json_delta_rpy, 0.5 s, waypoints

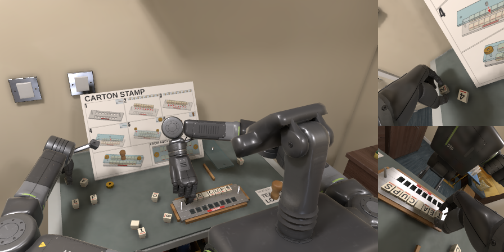R 421 55 45, -3 1 -100, -100 3 3, 9, tips 16 30 124, 15 63 125, 7 45 63, -10 43 56, -22 42 51. L 656 400 36, 4 0 -100, -99 -16 -4, 16, tips 15 -25 125, 15 -68 125, 7 -43 74, -10 -40 66, -21 -39 60. Base. Camera -206 332 723, 78 -34 -52, -38 -92 4

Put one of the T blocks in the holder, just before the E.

{"right": {"position": {"x": -0.3, "y": 0.1, "z": -8.1}, "grip": 0.00, "thumb": {"thumb_x": 1.3, "thumb_y": 11.0, "thumb_z": -3.0}, "index": {"index_x": 1.8, "index_y": -11.0, "index_z": -3.1}, "middle": {"middle_x": -0.1, "middle_y": -0.5, "middle_z": 0.8}, "ring": {"ring_x": -0.2, "ring_y": -0.5, "ring_z": -0.4}, "little": {"little_x": 0.8, "little_y": -1.2, "little_z": 1.3}}, "left": {"position": {"x": 0.0, "y": 0.9, "z": -3.6}, "grip": 0.17, "thumb": {"thumb_x": 0.1, "thumb_y": 0.0, "thumb_z": 0.0}, "index": {"index_x": -0.1, "index_y": 1.2, "index_z": -0.1}, "middle": {"middle_x": -0.1, "middle_y": -0.2, "middle_z": -0.6}, "ring": {"ring_x": -0.1, "ring_y": -0.2, "ring_z": -0.6}, "little": {"little_x": 0.2, "little_y": 0.0, "little_z": -0.4}}, "base": {"forward": 0.1, "left": 0.0, "turn_left": 0.0}}
